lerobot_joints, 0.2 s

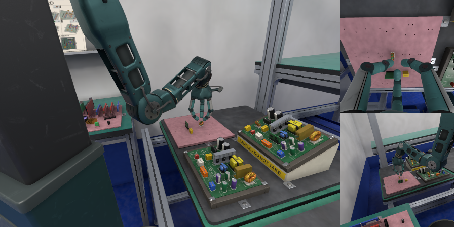R joints 26 10 106 21 -82 150, 458 -139 16, -1 0 -100, -99 -14 1, 21, tips 0 -19 152, 16 9 152, -16 9 153. Torso joints 716. Base. Camera -208 -303 334, 83 40 -40, 41 -91 -6
{"j1.pos": 25.8, "j2.pos": 9.8, "j3.pos": 105.8, "j4.pos": 21.0, "j5.pos": -81.9, "j6.pos": 149.8, "grip.pos": 14, "thumb_x.pos": 0.0, "thumb_y.pos": -18.6, "thumb_z.pos": 152.2, "index_x.pos": 16.3, "index_y.pos": 9.4, "index_z.pos": 152.4, "middle_x.pos": -16.4, "middle_y.pos": 9.5, "middle_z.pos": 152.6, "t1.pos": 715.6, "forward.pos": 0.0, "left.pos": 0.0, "turn_left.pos": 0.0}

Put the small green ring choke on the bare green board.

{"j1.pos": 24.6, "j2.pos": 10.7, "j3.pos": 102.3, "j4.pos": 21.5, "j5.pos": -79.2, "j6.pos": 148.4, "grip.pos": 14, "thumb_x.pos": 0.0, "thumb_y.pos": -18.6, "thumb_z.pos": 152.1, "index_x.pos": 16.5, "index_y.pos": 9.3, "index_z.pos": 152.4, "middle_x.pos": -16.6, "middle_y.pos": 9.4, "middle_z.pos": 152.6, "t1.pos": 715.7, "forward.pos": 0.0, "left.pos": 0.0, "turn_left.pos": 0.0}
